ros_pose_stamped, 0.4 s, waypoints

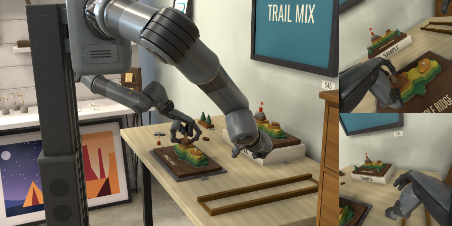R 461 -165 120, -16 65 -74, 97 24 0, 64, tips 17 6 124, 27 87 125, 6 87 125, -13 41 66. L 316 123 57, 2 -18 -98, -98 -18 1, 22, tips 17 -20 108, 26 -72 110, 6 -45 64, -13 -42 57. Base. Camera 111 -1261 566, 10 96 -27, 99 -11 -3
right_pose: {position: {x: 0.4609, y: -0.1647, z: 0.1198}, orientation: {x: -0.575, y: -0.735, z: -0.222, w: 0.284}}
right_gripper: {position: 0.0640}
right_thumb: {thumb_x: 0.0169, thumb_y: 0.0064, thumb_z: 0.1238}
right_index: {index_x: 0.0272, index_y: 0.0866, index_z: 0.1247}
right_middle: {middle_x: 0.0056, middle_y: 0.0872, middle_z: 0.1245}
right_ring: {ring_x: -0.0131, ring_y: 0.0406, ring_z: 0.0664}
left_pose: {position: {x: 0.3156, y: 0.1234, z: 0.0571}, orientation: {x: 0.764, y: -0.639, z: 0.064, w: 0.063}}
left_gripper: {position: 0.0223}
left_thumb: {thumb_x: 0.0169, thumb_y: -0.0199, thumb_z: 0.1077}
left_index: {index_x: 0.0263, index_y: -0.0724, index_z: 0.1097}
left_middle: {middle_x: 0.0056, middle_y: -0.0452, middle_z: 0.0638}
left_ring: {ring_x: -0.0135, ring_y: -0.0422, ring_z: 0.0567}
base: {forward: 0.0000, left: 0.0000, turn_left: 0.000}

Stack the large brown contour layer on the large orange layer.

right_pose: {position: {x: 0.4612, y: -0.1649, z: 0.1200}, orientation: {x: -0.574, y: -0.735, z: -0.223, w: 0.283}}
right_gripper: {position: 0.0639}
right_thumb: {thumb_x: 0.0168, thumb_y: 0.0066, thumb_z: 0.1238}
right_index: {index_x: 0.0276, index_y: 0.0864, index_z: 0.1248}
right_middle: {middle_x: 0.0056, middle_y: 0.0875, middle_z: 0.1245}
right_ring: {ring_x: -0.0134, ring_y: 0.0407, ring_z: 0.0659}
left_pose: {position: {x: 0.3157, y: 0.1233, z: 0.0592}, orientation: {x: 0.764, y: -0.639, z: 0.065, w: 0.063}}
left_gripper: {position: 0.0288}
left_thumb: {thumb_x: 0.0168, thumb_y: -0.0144, thumb_z: 0.1077}
left_index: {index_x: 0.0264, index_y: -0.0773, index_z: 0.1084}
left_middle: {middle_x: 0.0056, middle_y: -0.0447, middle_z: 0.0663}
left_ring: {ring_x: -0.0135, ring_y: -0.0414, ring_z: 0.0595}
